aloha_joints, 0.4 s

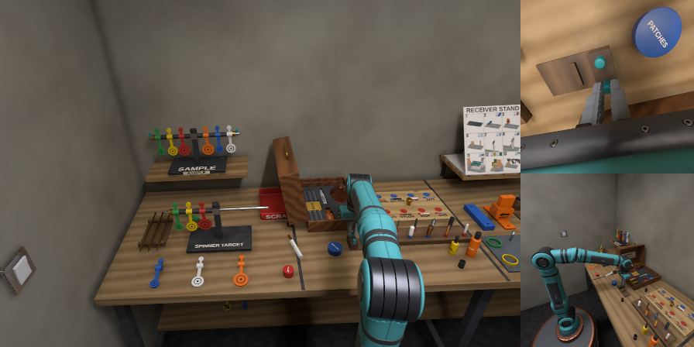R joints 40 -6 111 0 75 -9, 465 -340 52, 0 0 -100, 52 86 0, 11. Base. Camera -215 454 939, 74 -42 -52, -51 -86 -4
[0.700, -0.101, 1.934, 0.001, 1.309, -0.156, 0.10, 0.000, 0.000, 0.000]

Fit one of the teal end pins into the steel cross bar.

[0.696, -0.111, 1.875, 0.001, 1.377, -0.152, 0.00, 0.000, 0.000, 0.000]
